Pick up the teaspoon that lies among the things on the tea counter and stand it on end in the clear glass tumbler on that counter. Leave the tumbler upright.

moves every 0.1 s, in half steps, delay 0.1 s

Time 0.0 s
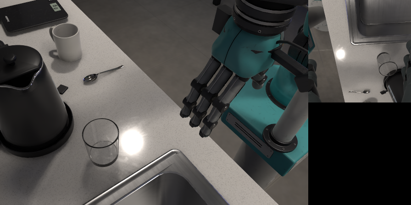C548 R526573321500600500419500442106t500436622i519562623m500562623r481562623

hold
Ri500502499r500502499
Ri500509496r500509496
Ri500512494r500512494
Ri500519488r500519488
Ri500515490r500515490
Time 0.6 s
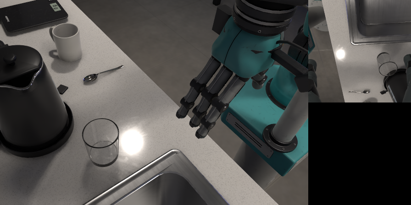C548 R526573321500600500419500442106t500436622i519572619m500562623r481572619

Ri500511492r500511492
Ri500506495r500506495
hold
Ri500501499r500501499
R494500513498494499500t500504500m500496500
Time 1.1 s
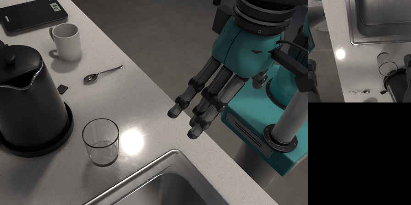C548 R526573321500600500419500442106t500436622i519586609m500562623r481586609

R486502533494486499500t500507500m500493500
R473506556489478500500t500510500m500491500
R465510570487474499500t500511499m500490499
R459518585487470501500t500509499m500490499
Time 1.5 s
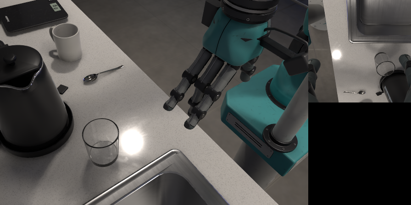C548 R524573325500600497423498436101t500441622i519585610m500557624r481585610

R453528597483466504500t500508499m500489498
R450536605484466506500t500506500m500489495
R447544606487466505500t500506499m500489491
R451550603488466508500t500506497m500490488
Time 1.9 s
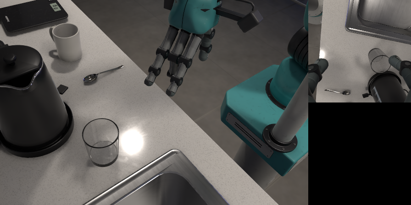C548 R514579346501599485441489420074t500453622i519585610m500541621r481585610

R451558603490468509500t500508494m500490491
R452562599493468512500t500509491m500491495
R451566597494468513500t500509488m500490498
R454568596496466514500t500510491m500490500
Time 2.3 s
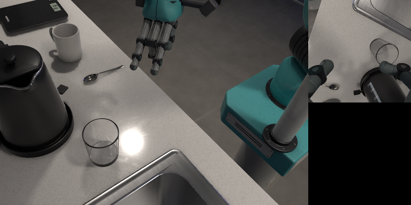C548 R503591367500597478463479410052t500461617i519585610m500528610r481585610

R455572594499464513500t500508495m500495500
R456574590503462514500t500507498m500495500
R457578588504460515500t500506500m500496500
R458580586508458517500t500507500
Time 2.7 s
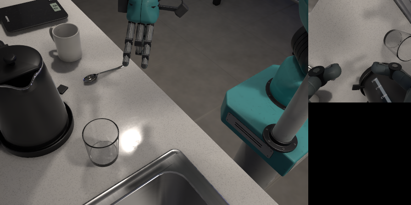C548 R494605387497597476489475404033t500472607i519585610m500519610r481585610

R458582586511454516500
R461582579515448515500t500505500
R463580574518446514500
R468574563519446511500t500503500
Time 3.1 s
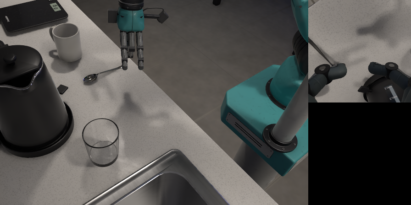C548 R485623405494598481523482404023t500478608i519585610m500516610r481585610

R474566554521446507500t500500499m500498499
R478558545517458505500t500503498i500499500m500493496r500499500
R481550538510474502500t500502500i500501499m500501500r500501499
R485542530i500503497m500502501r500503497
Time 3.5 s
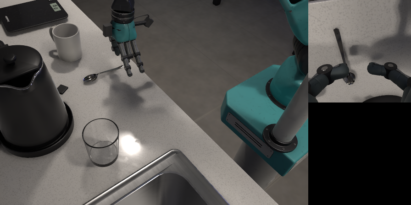C548 R479637417494599491556496417019t500480607i519584610m500514608r481584610

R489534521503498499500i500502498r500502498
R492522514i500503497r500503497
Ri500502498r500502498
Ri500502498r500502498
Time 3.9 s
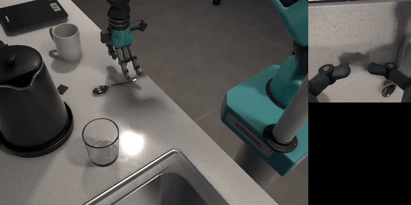C548 R477644422494600493560498420019t500482608i519583611m500515609r481583611

hold
Ri500502498r500502498
R510498487500504500500i500502498r500502498
R523496467500506500500i500502498r500502498
R533494449500510500500i500502498r500502498
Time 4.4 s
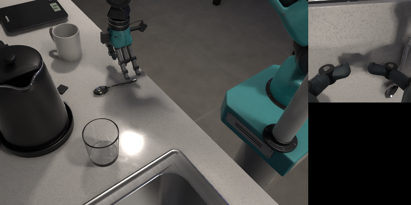C548 R477644421494600493559498419019t500482608i519581613m500516609r481581613

R538494443500512500500
R536496448500510500500i500504497
R528504460500508500500r500504497
R518508475498506499500
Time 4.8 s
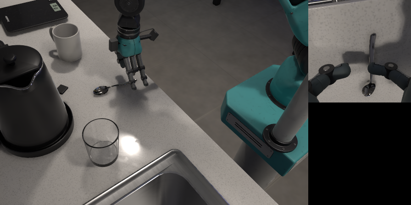C548 R484643410493600494553498415019t500482608i519580614m500516609r481580614

Ri500503497r500504496
Ri500503497r500503497
Ri500503497r500503497
Rr500502498
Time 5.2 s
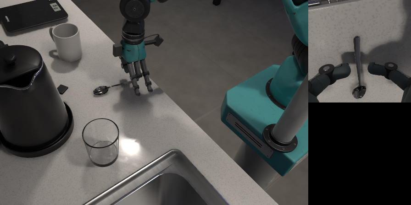C548 R487644407493600493551498414019t500482608i519583611m500516609r481582612

R502506496500502500500r500502498
R507514490500506500500
R508522486502508501500
R507528488502508501500
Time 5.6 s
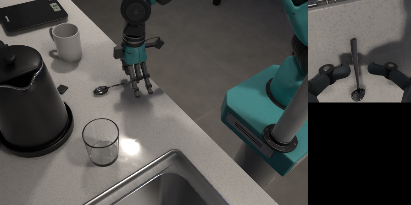C548 R488646406493600494549498413019t500482608i519583611m500516609r481580614

R504530491500506500500
R503526497
R501522498
R500516500
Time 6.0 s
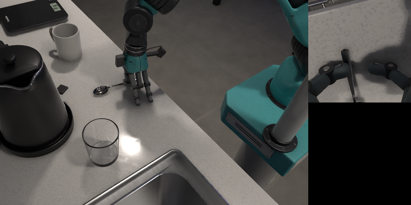C548 R488651405493600494546498411019t500482607i519583611m500516609r481580614

R501514498
Ri500505496
Rt500499503r500505496
Rt500498504i500505496
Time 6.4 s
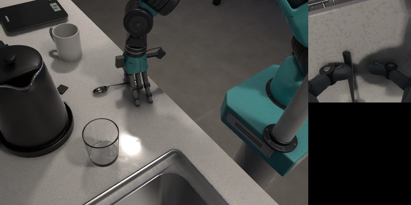C548 R488652405492600495546499411017t500483605i519586609m500516609r481580614

Rt500498505i500499500r500505495
R503506497
R503498497t500497506i500499501r500503497
R501496498i500503498r500502498
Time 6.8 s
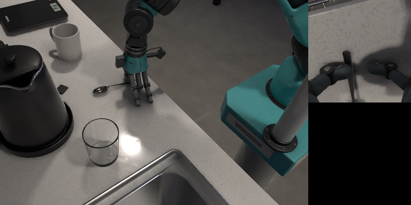C548 R488652405492600495546499411018t500483606i519584610m500516609r481583611

Rr500502498
R500504500i500501499
R500510500r500502498
R500512500r500502498
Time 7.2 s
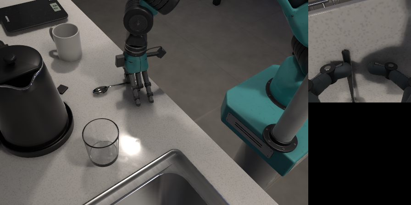C548 R488651404492600495546499411018t500483608i519587608m500516609r481582612

Rt500497503r500504496
Rt500496503
hold
hold
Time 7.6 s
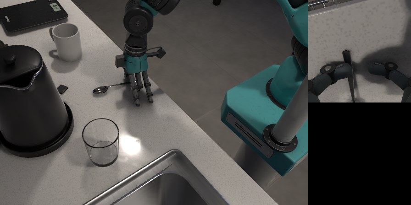C548 R488652405492600495546499411017t500484607i519586608m500516609r481582612

R501508498t500495504
R501502498
R500498500
R499496502
R496496509
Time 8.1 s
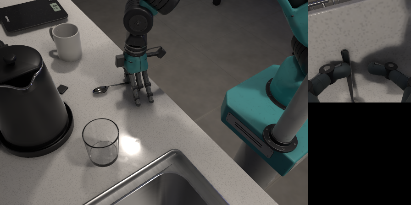C548 R488651404493600495546499411019t500482609i519586608m500516609r481582612

R492496518
R490502518t500498501
R493508510t500500499
R498514504t500501498
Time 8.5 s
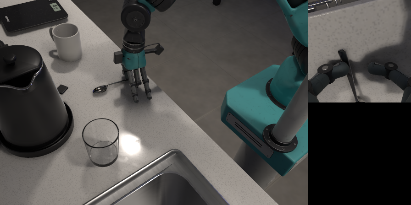C548 R487651407493600494546498411021t500480610i519586608m500516609r481582612

R499516502t500501499
R502514501
R503512499
Rt500499503
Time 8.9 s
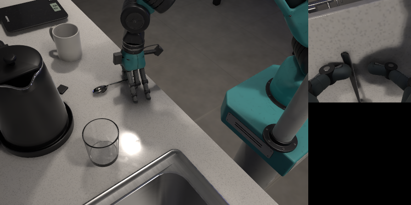C548 R486652408492600495546499411018t500483606i519586608m500516609r481582612

hold
Rt500498504
R502504496t500498505
R502498496
R501496498t500497505
